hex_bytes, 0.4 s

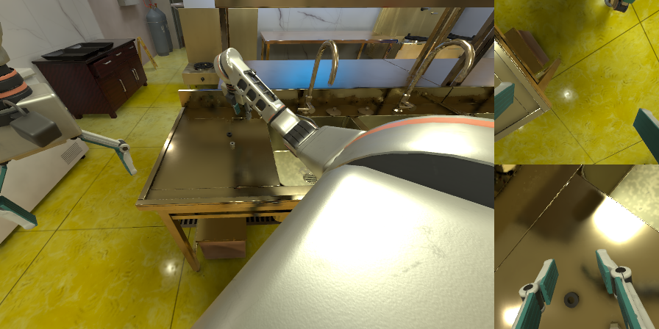R -19 405 772, 15 88 45, 81 15 -56, 52. L -288 268 205, 0 100 0, -68 0 -73, 144. Camera 514, 0 69 73, 100 0 0

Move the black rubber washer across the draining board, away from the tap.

5D368A88577873E63FA2B800800800800800800000
